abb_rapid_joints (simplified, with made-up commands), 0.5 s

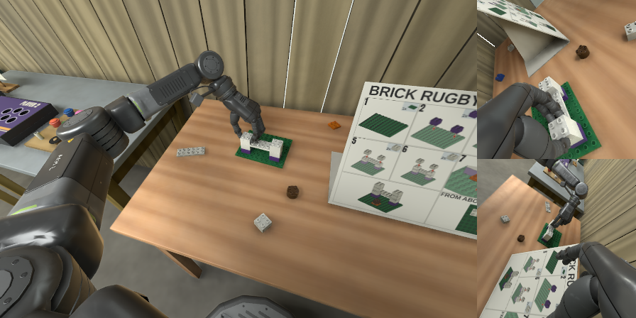R joints 110 36 -61 63 115 -104 -48, 542 -203 335, 0 0 -100, 1 100 0, 96, tips 15 -12 123, 24 106 124, 6 106 125, -10 40 66, -21 39 60. L joints 82 51 -68 76 111 -79 -64, 550 258 70, 0 -1 -100, -9 100 -1, 25, tips 15 -27 124, 23 -67 125, 6 -67 125, -10 -43 56, -22 -42 51. Torso joints 183. Base. Camera 145 39 502, 55 35 -76, 46 -88 -8
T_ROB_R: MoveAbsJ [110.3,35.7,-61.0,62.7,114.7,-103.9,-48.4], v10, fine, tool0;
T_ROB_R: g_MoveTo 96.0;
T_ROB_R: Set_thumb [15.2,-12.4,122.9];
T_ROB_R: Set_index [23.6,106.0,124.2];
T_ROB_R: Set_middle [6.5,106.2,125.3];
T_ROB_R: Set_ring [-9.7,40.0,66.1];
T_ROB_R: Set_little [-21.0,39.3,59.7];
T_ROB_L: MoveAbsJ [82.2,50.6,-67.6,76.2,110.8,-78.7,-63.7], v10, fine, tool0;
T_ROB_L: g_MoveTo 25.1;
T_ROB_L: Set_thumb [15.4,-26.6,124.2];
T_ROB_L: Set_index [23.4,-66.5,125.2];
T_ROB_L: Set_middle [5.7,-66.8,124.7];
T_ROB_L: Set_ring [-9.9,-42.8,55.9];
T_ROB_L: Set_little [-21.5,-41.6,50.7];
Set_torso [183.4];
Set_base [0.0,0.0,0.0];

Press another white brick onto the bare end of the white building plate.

T_ROB_R: MoveAbsJ [110.5,35.9,-60.9,63.2,114.8,-104.0,-48.1], v10, fine, tool0;
T_ROB_R: Set_thumb [15.1,-11.9,123.1];
T_ROB_R: Set_index [23.6,106.2,124.1];
T_ROB_R: Set_middle [6.3,105.7,125.1];
T_ROB_R: Set_ring [-9.8,40.2,65.5];
T_ROB_R: Set_little [-21.6,39.1,59.2];
T_ROB_L: MoveAbsJ [82.3,50.8,-67.4,76.8,110.7,-79.0,-63.1], v10, fine, tool0;
T_ROB_L: g_MoveTo 29.1;
T_ROB_L: Set_thumb [15.5,-24.2,124.3];
T_ROB_L: Set_index [23.3,-69.5,125.2];
T_ROB_L: Set_middle [6.0,-69.8,124.9];
T_ROB_L: Set_ring [-10.0,-42.9,55.7];
T_ROB_L: Set_little [-21.4,-41.4,51.2];
